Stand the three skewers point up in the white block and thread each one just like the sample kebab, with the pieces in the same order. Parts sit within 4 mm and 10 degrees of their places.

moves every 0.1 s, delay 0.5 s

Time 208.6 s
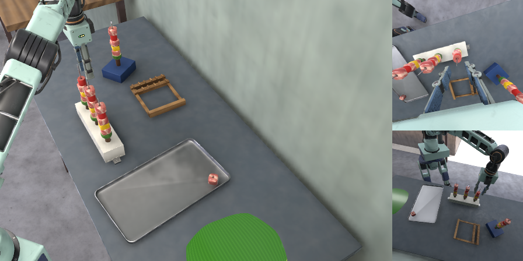C547 R412699509501600500447500585043e414626422

R540513467500489500500e526493475
R542514466499490500500
R541514467500490500500
R541515467500489500500
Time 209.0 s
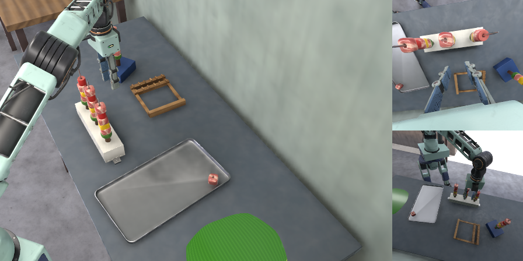C547 R432704499500600500436500577043e427621413

R541515466499489500500
R541515466499490501500e523504476
R540514467500490500500e523506476
R541514467500490500500
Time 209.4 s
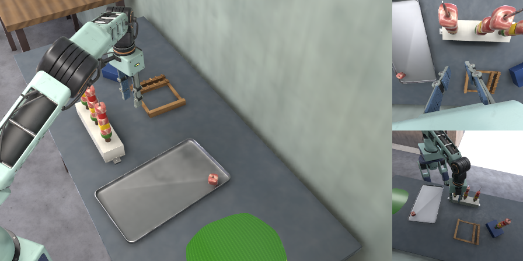C547 R451711485500600500424500565043e440617401

R540514467500490500500
R541515467500489500500
R541516466500489500500
R540515467500490500500
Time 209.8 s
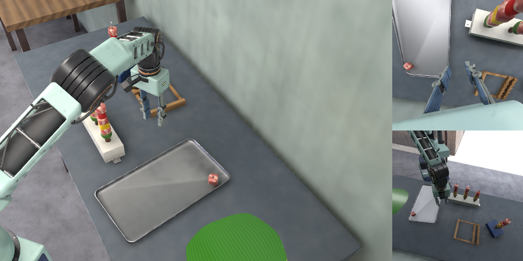C547 R469717470500600500414500552043e450617391

R541515467500490500500e517515479
R540514468500490500500e516517480
R536513471499491499500e513516483
R526509479500493499500e509511488
